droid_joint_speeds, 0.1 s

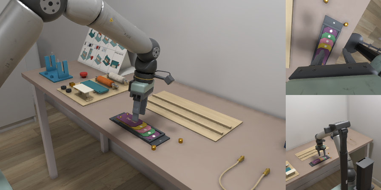R joints 18 37 16 89 -11 66 -116, 565 -67 880, -18 0 -98, -87 -47 16, 61. Torso joints 439. Base. Camera 41 -652 1315, 62 67 -42, 73 -68 0

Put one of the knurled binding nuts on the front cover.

[-0.08, -0.14, -0.40, 0.19, 0.17, -0.28, 1.26, 0.71, 0.000, 0.000, 0.000, 0.00]
